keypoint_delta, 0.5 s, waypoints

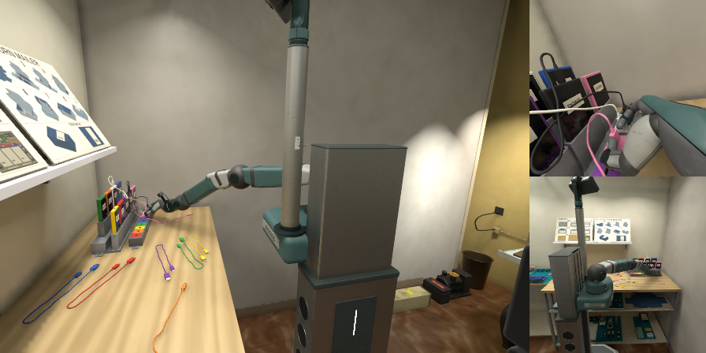R -582 454 1222, -85 49 -18, -25 -7 97, 12, tips 21 28 107, 19 64 108, 6 45 63. Base. Camera 501, 1 20 98, 100 -3 0

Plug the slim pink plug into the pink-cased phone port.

R556460515501510515505510506t496502498i498501499m500498511 B500500500
